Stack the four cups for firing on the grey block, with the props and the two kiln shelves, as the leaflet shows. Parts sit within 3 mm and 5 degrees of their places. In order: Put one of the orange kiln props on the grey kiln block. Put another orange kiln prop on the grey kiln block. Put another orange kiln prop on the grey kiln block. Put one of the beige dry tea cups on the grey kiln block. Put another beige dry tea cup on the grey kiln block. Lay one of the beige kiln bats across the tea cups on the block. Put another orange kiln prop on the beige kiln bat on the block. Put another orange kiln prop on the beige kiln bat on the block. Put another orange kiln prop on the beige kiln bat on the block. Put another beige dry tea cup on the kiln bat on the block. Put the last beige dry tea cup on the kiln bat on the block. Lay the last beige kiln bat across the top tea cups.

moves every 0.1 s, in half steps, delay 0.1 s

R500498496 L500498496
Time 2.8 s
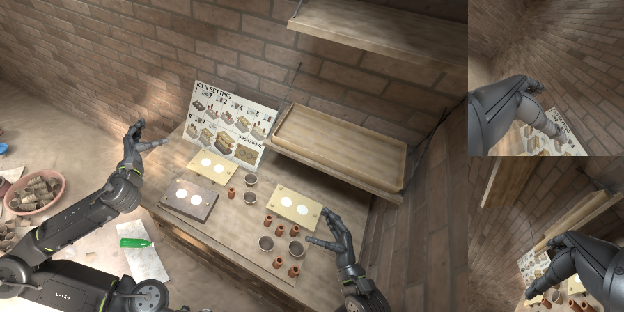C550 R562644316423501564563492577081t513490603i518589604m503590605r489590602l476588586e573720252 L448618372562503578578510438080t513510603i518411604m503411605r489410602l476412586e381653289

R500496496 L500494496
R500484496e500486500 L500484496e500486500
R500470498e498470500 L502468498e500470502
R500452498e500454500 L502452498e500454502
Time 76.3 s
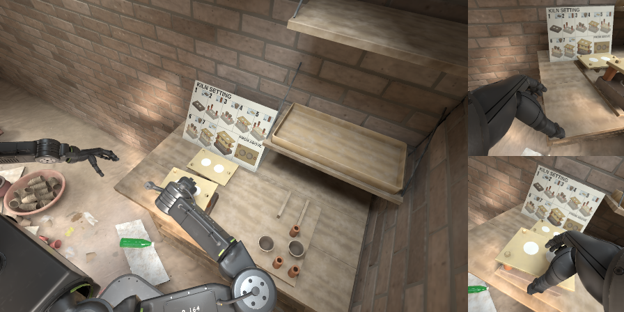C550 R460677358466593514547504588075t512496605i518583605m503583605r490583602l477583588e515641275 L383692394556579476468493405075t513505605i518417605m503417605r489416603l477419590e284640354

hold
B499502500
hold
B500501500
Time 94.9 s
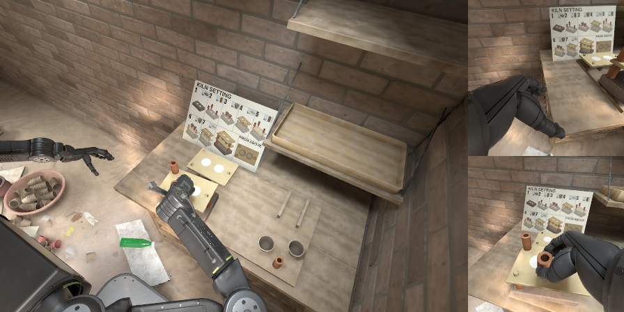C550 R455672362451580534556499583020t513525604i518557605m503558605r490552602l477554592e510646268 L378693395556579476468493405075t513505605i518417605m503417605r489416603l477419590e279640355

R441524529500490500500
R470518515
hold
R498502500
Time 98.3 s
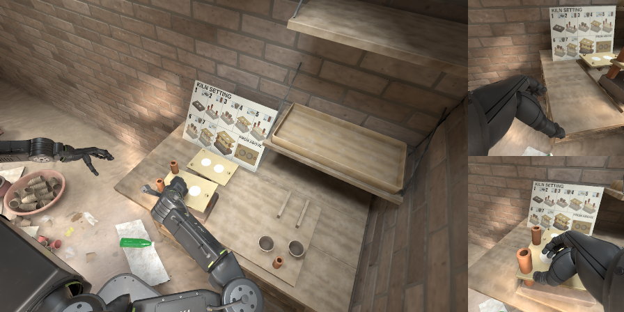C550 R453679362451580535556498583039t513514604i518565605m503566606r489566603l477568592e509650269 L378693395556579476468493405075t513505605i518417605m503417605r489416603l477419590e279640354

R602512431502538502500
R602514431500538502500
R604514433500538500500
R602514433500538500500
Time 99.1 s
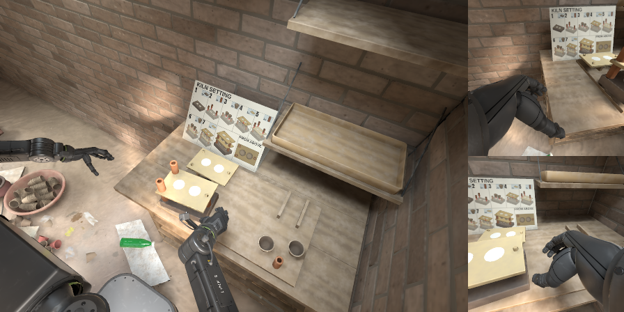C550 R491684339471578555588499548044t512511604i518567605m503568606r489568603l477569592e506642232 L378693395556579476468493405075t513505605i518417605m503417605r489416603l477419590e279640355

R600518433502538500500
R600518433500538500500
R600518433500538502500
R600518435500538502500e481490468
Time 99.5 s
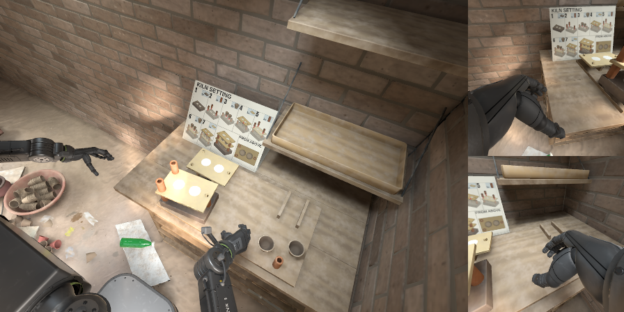C550 R510688327485578561596499526044t512511604i518567605m503568606r489568603l477569592e501636221 L378693395556579476468493405075t513505605i518417605m503417605r489416603l477419590e279640355

R602520435502540500500
R600522437502540500500
R600524435502538500500
R595526440500536500500
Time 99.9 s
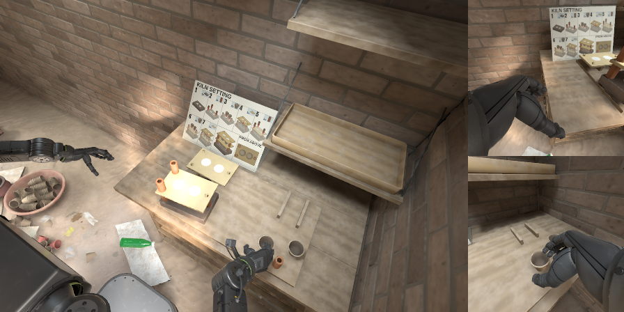C550 R529691316499577564600500503044t512511604i518567605m503568606r489568603l477569592e498634216 L378692395556579476468493405075t513505605i518417605m503417605r489416603l477419590e279640354

R581526448500526500500
R561524460
R535516477500506500500
hold
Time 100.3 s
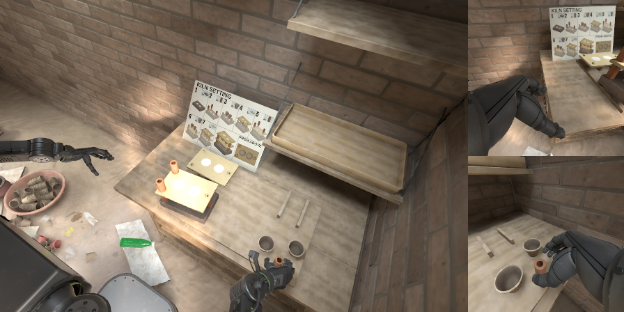C550 R544696307509576564599500486044t512511604i518567605m503568606r489568603l477569592e497634215 L378692395556579476468493405075t513505605i518417605m503417605r489416603l477419590e279640354

hold
hold
hold
hold
R496498500
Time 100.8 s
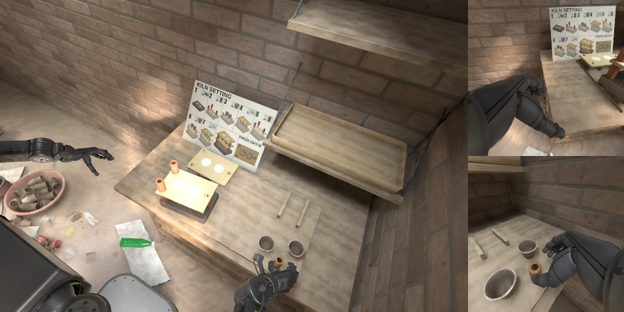C550 R546697305509576564599500485044t512511604i518567605m503568606r489568603l477569592e497634216 L378692395556579476468493405075t513505605i518417605m503417605r489416603l477419590e279640354

R496498502
hold
hold
hold
R500516512500500498500
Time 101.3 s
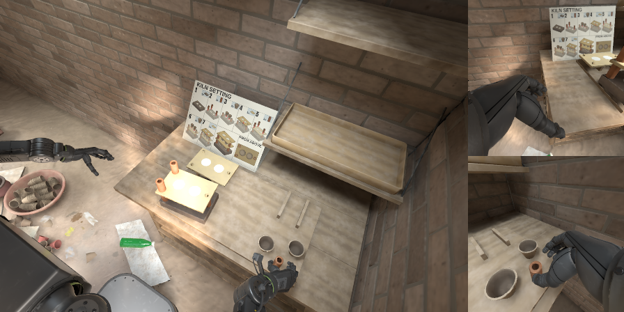C550 R546697306510576564599500485044t512511604i518567605m503568606r489568603l477569592e497634216 L378692395556579476468493405075t513505605i518417605m503417605r489416603l477419590e279640354

R503534524
R505544526
R504542518t500503500i500497500m500497500r500497500l500499500
R500534508t500509500i500491500m500491500r500491500l500493500
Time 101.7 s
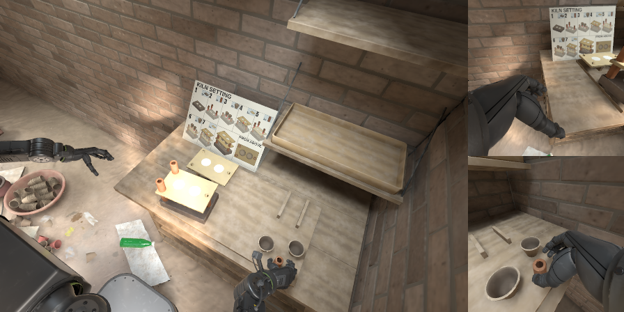C550 R547702309510576564599500485044t512511604i518567605m503568606r489568603l477569592e500637219 L378692395556579476468493405075t513505605i518417605m503417605r489416603l477419590e279640354

R498526504t500512501i500488500m500488500r500488500l500490500
Rt500504500i499498500m500499500r500494500l500493500
R498506500t501508499i499496499m500498499r500495500l500493500
R498500498t500502500i500496500m500496500l500498500
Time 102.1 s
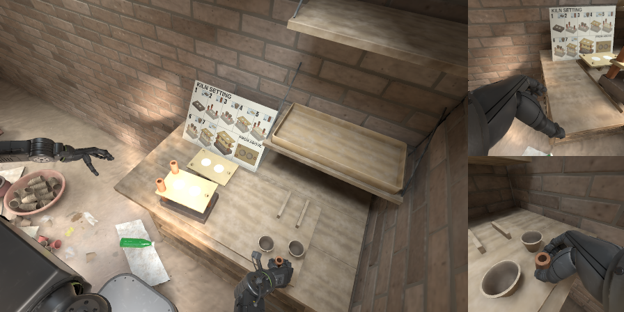C550 R547707310510576564599500485026t512520605i518558606m503558606r489558603l477561592e501639222 L378692395556579476468493405075t513505605i518417605m503417605r489416603l477419590e279640354

Rt500502500i500497500m500497500l500497500
Rt500507498i500496499m500498499r500497499l500496499
Rt501513496i500494498m500498498
Rt501513496
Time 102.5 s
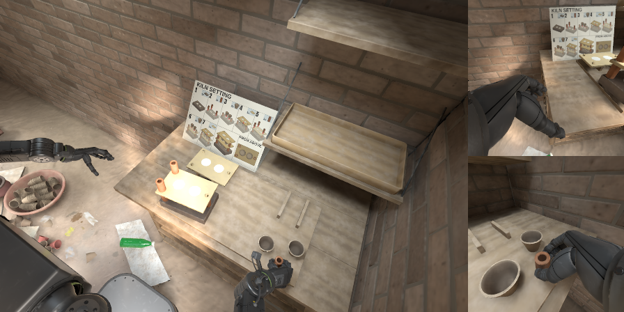C550 R547707310510576564599499485024t513521605i518557605m503558606r489555602l477557592e501639222 L378692395556579476468493405075t513505605i518417605m503417605r489416603l477419590e279640354

R498494500t501512497i500492498m500495499r500498500l500498500
R496466500500498500500
R494434504500496500500
R486404510498486500500i499492498
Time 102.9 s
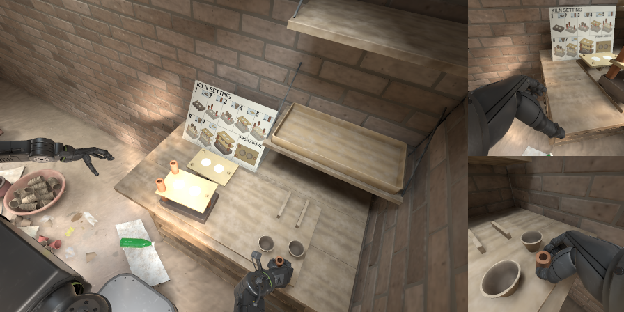C550 R547705310510576564599500485022t513523604i518557605m503558605r489552602l476553591e500637221 L378693395556579476468493405075t513505605i518417605m503417605r489416603l477419590e279640355

R477388521498476498500
R461384533498468498500
R449390543498466498500
R435404556498466498500
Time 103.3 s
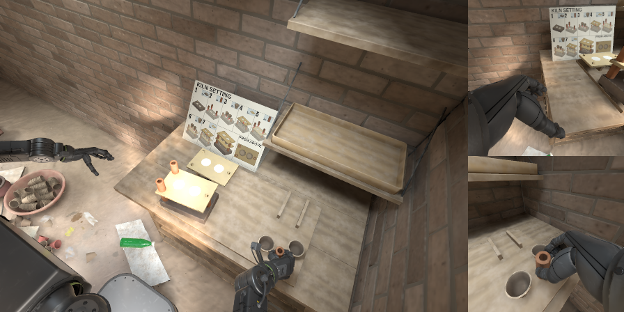C550 R543688313503577563600499497022t513523604i518557605m503557605r489552602l477553591e498634217 L378692395556579476468493405075t513505605i518417605m503417605r489416603l477419590e279640355

R424420564498464498500
R414438572498464498500
R408454576498464500500
R406468580498466500500
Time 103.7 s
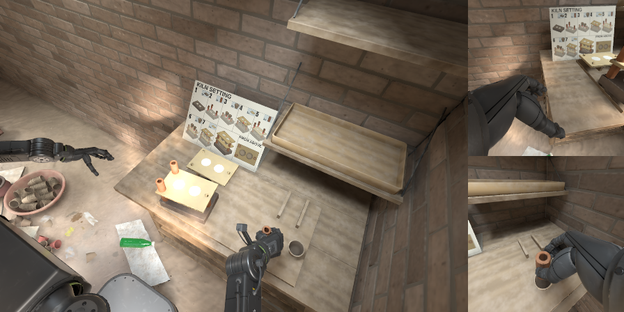C550 R530673324490579561598498518022t513523604i518557605m503557605r489552602l477553591e499633218 L378692395556579476468493405075t513505605i518417605m503417605r489416603l477419590e279640354

R404478582498466500500
R402488584498466498500
R400498582498466498500e534530579
R402508582498466498500e528528587
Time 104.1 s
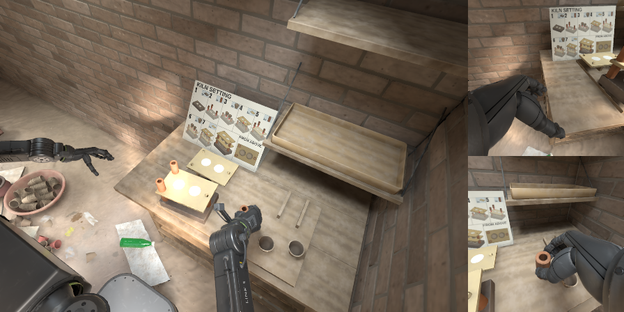C550 R513669339478580556592498538022t513523604i518557605m503557605r489552602l477553591e505639229 L378692395556579476468493405075t513505605i518417605m503417605r489416603l477419590e279640354

R402514582498464500500e524526589
R404522580498466500500e518530596
R408526576498468500500e512532594
R425530560500478498500e506528578
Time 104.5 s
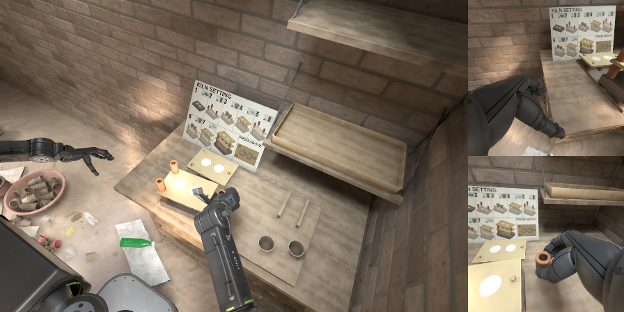C550 R495671354467581549582498557022t513523604i518557605m503557605r489552602l477553591e509644245 L378693395556579476468493405075t513505605i518417605m503417605r489416603l477419590e279640355

R445528541500488500500
R469518521
R486508508t501509498i500493499m501497499
Rt501507498i500494499
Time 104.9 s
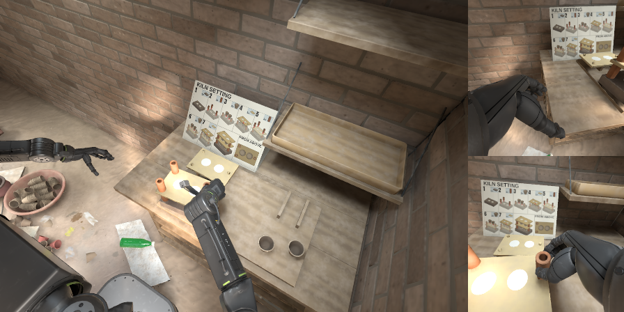C550 R484676363463581545576499565022t513523604i518557605m503557605r489552602l477553591e510648257 L378693395556579476468493405075t513505605i518417605m503417605r489416603l477419590e279640354

hold
Rm500497499
Rt501508498
hold
R500498496
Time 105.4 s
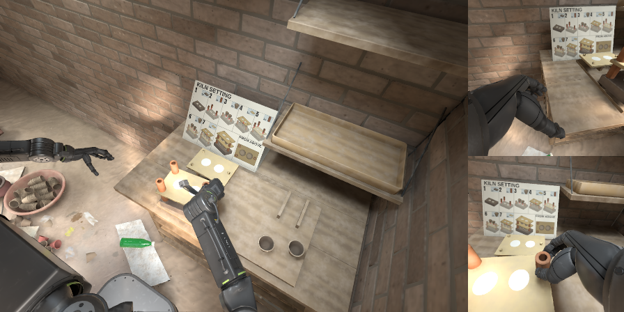C550 R484676363463581545576499565022t513522604i518557606m504557605r489552602l477553591e510648257 L378693395556579476468493405075t513505605i518417605m503417605r489416603l477419590e279640354

hold
hold
hold
R498506498
R496514496
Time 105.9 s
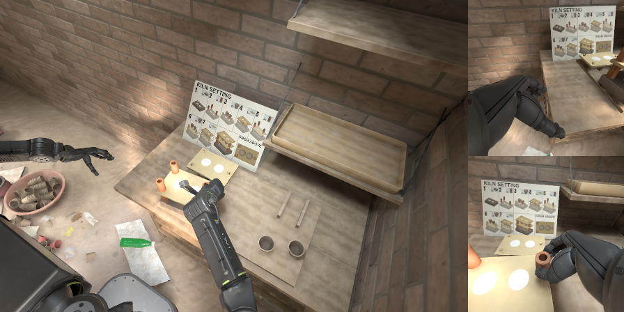C550 R484676363463581545576499565022t513522604i518557606m504557605r489552602l477553591e510648257 L378693395556579476468493405075t513505605i518417605m503417605r489416603l477419590e279640354

R496520496
R498520498
hold
R500506498
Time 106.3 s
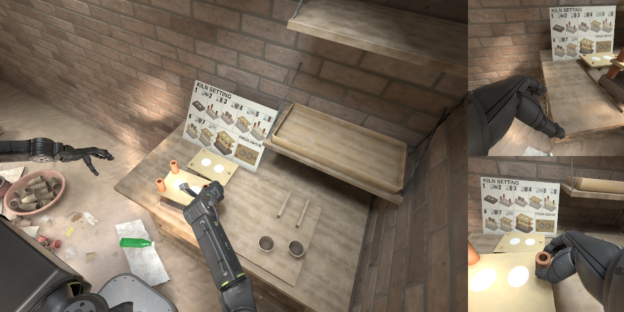C550 R483680362463581545576499565022t513522604i518557605m504557605r489552602l477553591e510649257 L378693395556579476468493405075t513505605i518417605m503417605r489416603l477419590e279640354

hold
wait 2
Rt501504499i500497499m500499499
R498498500t499500500i500500501m500500501
Rt500499500i500501500m500501500r500501500l500501500
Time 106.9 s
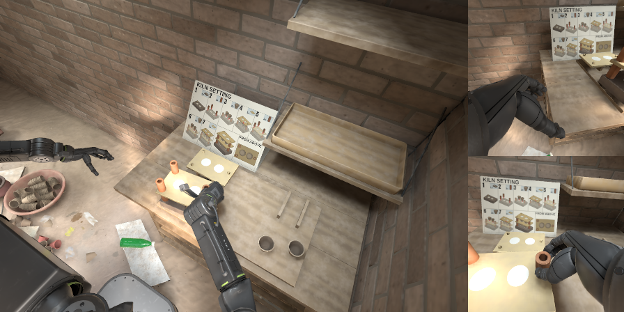C550 R484680362463581545576499565023t513522604i518557605m504557605r489552602l477553591e510650256 L378693395556579476468493405075t513505605i518417605m503417605r489416603l477419590e279640354

Rt500498500i500502500m500502500r500502500l500502500
R500498498t500498500i500502500m500503500r500503500l500503500
R504498494t500497500i500503500m500503500r500504500l500504500
R521506479502508500500t500493500i500507500m500507500r500509500l500511500
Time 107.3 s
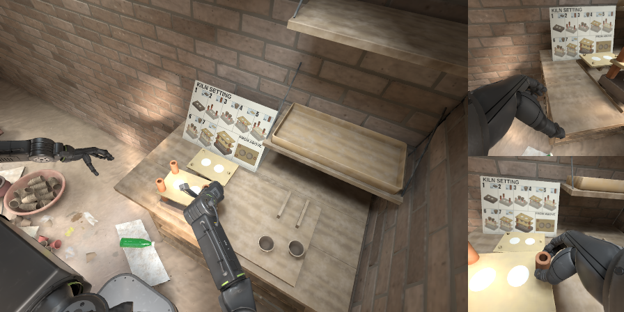C550 R484680362463581545576499565027t513520604i518559606m504560605r489554602l476555591e510650257 L378693395556579476468493405075t513505605i518417605m503417605r489416603l477419590e279640354

R545514461502518500500t500498500i500502499m500501499r500507500l500508500
R571524442502526500500t500494501i500506500m500505500r500510500l500510500
R586528430502532502500t500490500i500509500m500509500r500512500l500512500
R592532424504534502500t500485500i500515500m500515500r500516500l500515498
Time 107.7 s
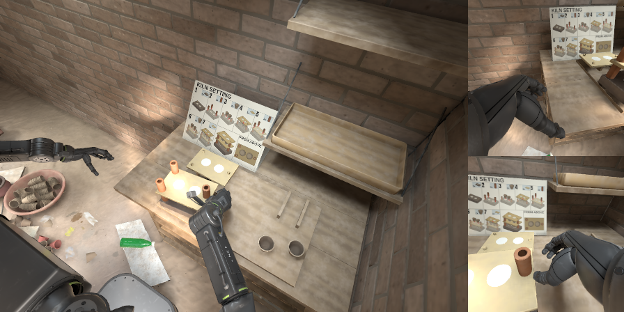C550 R493683356468581550583498556038t513514605i518565606m504565605r489564602l476566592e509649249 L378693395556579476468493405075t513505605i518417605m503417605r489416603l477419590e279640354

R594532422504536502500t500485500i500514500m500514500r500514500l500512497
R594532422504536502500t500490500r500510500
R594532422502536502500
R594532422502536502500
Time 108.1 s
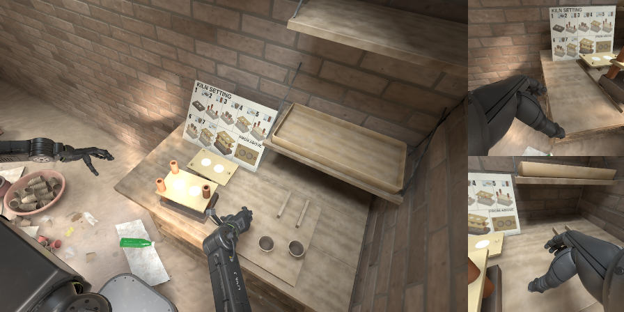C550 R510689342478579558593498537070t513498605i518581606m503580605r489581602l476581589e507644235 L378693395556579476468493405075t513505605i518417605m503417605r489416603l477419590e279640354

R594532424502536502500m500501500
R592530424502534502500
R590530426502534500500
R576526436502530500500
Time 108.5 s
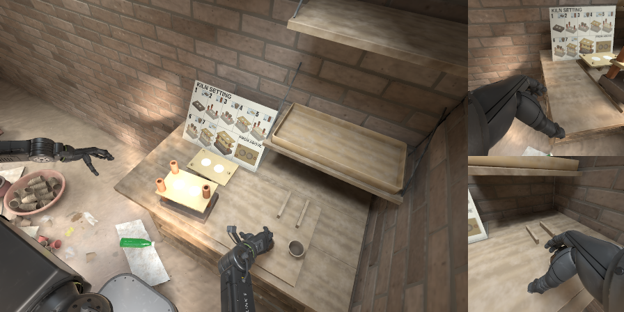C550 R528695329490577563599500516071t513497605i518581606m503581605r489582602l476581589e503640227 L378693395556579476468493405075t513505605i518417605m503417605r489416603l477419590e279640355

R559520451502524500500
R535512469
R516504486
R502500496500502500500
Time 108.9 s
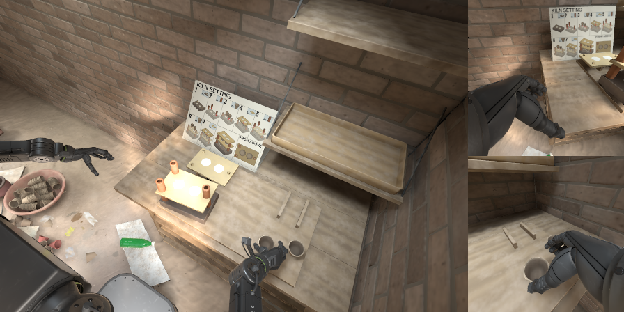C550 R538698321498577564600500503071t513497605i518581606m503581605r489582602l476581589e502637223 L378692395556579476468493405075t513505605i518417605m503417605r489416603l477419590e279640355

hold
R498498500
hold
hold
R498498500
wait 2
R496516514
R497534524
